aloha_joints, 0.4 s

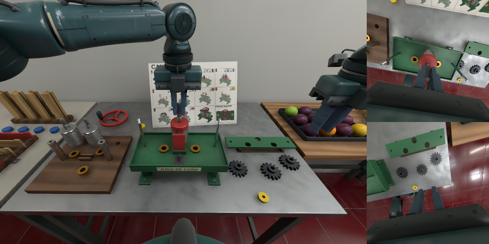R joints 108 70 -83 110 -75 111 -136, 384 -336 211, 0 0 -100, -1 -100 0, 21. L joints 117 13 -100 81 116 -91 65, 463 13 207, -1 0 -100, -1 -100 0, 12. Torso joints 292. Base. Head 0 38. Camera 116 0 433, 79 0 -61, 0 -100 0
[2.036, 0.228, -1.743, 1.414, 2.033, -1.586, 1.139, 0.11, 1.891, 1.222, -1.443, 1.924, -1.308, 1.931, -2.378, 0.19, 0.292, 0.000, 0.000, 0.000, 0.002, 0.660]

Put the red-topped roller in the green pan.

[2.026, 0.230, -1.746, 1.423, 2.023, -1.576, 1.142, 0.00, 1.891, 1.223, -1.443, 1.925, -1.309, 1.931, -2.378, 0.19, 0.292, 0.000, 0.000, 0.000, 0.000, 0.660]
